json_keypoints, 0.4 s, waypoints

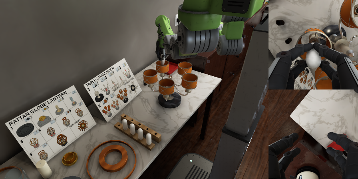R 335 -560 347, -1 1 -100, 70 71 0, 60, tips 19 -38 147, 18 38 147, -18 38 146, -18 -38 147. L 506 -234 293, -1 1 -100, -95 31 2, 0, tips 20 6 146, 18 -8 146, -18 -7 145, -18 8 146. Base. Camera -182 807 923, 56 -59 -58, -76 -65 -8
{"right": {"points": [336.0, -560.5, 466.9, 307.2, -588.3, 346.9, 363.2, -531.4, 346.8], "thumb": [18.8, -38.0, 146.5], "index": [18.4, 37.9, 146.5], "middle": [-18.4, 37.8, 146.4], "ring": [-18.4, -37.6, 146.8]}, "left": {"points": [507.8, -236.2, 412.6, 496.5, -231.4, 292.9, 515.6, -237.5, 292.5], "thumb": [19.7, 6.2, 146.0], "index": [18.4, -8.2, 145.7], "middle": [-18.4, -6.8, 145.4], "ring": [-18.4, 8.4, 145.5]}, "base": [0.0, 0.0, 0.000]}

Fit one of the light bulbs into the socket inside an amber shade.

{"right": {"points": [335.9, -560.4, 467.0, 307.0, -588.5, 347.1, 363.3, -531.3, 346.9], "index": [18.4, 38.4, 146.3], "middle": [-18.4, 37.7, 146.2], "ring": [-18.4, -38.0, 146.9]}, "left": {"points": [507.9, -234.7, 410.5, 496.5, -229.6, 290.7, 515.4, -236.0, 290.3], "thumb": [18.5, 1.8, 143.9], "index": [18.4, -1.2, 142.6], "middle": [-18.4, -0.7, 142.5], "ring": [-18.4, 2.0, 143.2]}, "base": [-0.1, -0.1, 0.000]}
